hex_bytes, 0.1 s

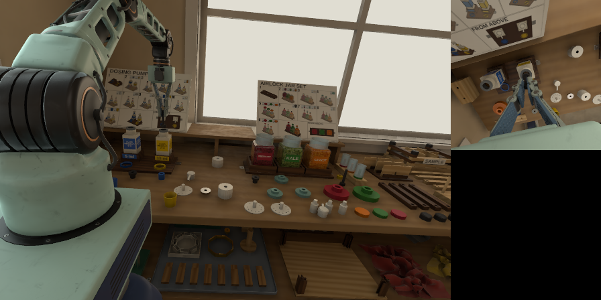R -250 193 931, 1 100 -1, 100 -1 2, 8. Base. Camera 1289, 3 35 94, 100 -8 0

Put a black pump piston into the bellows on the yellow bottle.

8007FE813800800800FFF800800800
